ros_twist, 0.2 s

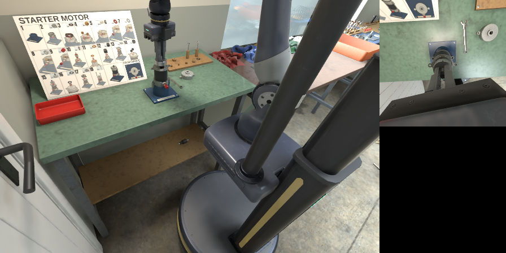R 449 212 1023, -1 0 -100, 27 -96 0, 11. Base. Camera -227 519 1353, 59 -43 -69, -51 -85 9

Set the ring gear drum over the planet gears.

twist: {linear: {x: 0.003, y: 0.002, z: -0.023}, angular: {x: 0.00, y: 0.00, z: 0.00}}
gripper: {position: 0.008}
cmd_vel: {linear: {x: 0.000, y: 0.000}, angular: {z: 0.00}}
